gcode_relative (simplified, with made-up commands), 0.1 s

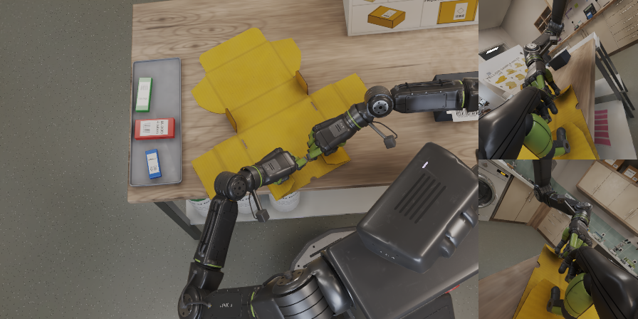R 356 -24 888, 0 38 -92, 2 92 38, 14, tips 17 26 107, 18 67 108, 6 43 74, -10 40 66, -22 39 60. L 352 56 888, 1 -38 -93, -4 92 -38, 15, tips 17 -25 107, 17 -67 108, 6 -43 75, -10 -40 66, -21 -39 59. Base. Camera 9 262 2179, 33 -7 -94, -47 -88 -10

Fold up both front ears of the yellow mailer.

T1 G91 G1 X-0.4 Y-0.3 Z-5.3 A0.0 B0.0 C0.0 S15.2
T2 G91 G1 X0.0 Y0.1 Z-5.7 A0.0 B0.0 C0.0 S15.2
